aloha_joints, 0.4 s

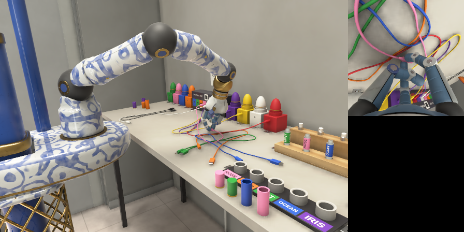R joints 55 66 60 86 -39 63 -89, 552 -95 27, -4 34 -94, -10 94 34, 16, tips 0 29 103, 10 -1 144, -9 0 144. Torso joints 554. Base. Camera -71 -895 360, 47 84 -26, 86 -50 -7
[0.959, 1.150, 1.047, 1.497, -0.678, 1.099, -1.545, 0.11, 0.000, 0.029, 0.103, 0.010, -0.001, 0.144, -0.009, 0.000, 0.144, 0.554, 0.000, 0.000, 0.000]

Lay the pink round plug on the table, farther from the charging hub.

[0.958, 1.142, 1.057, 1.482, -0.664, 1.130, -1.556, 0.13, 0.000, 0.029, 0.103, -0.011, -0.003, 0.132, 0.011, -0.005, 0.132, 0.554, 0.000, 0.000, 0.000]
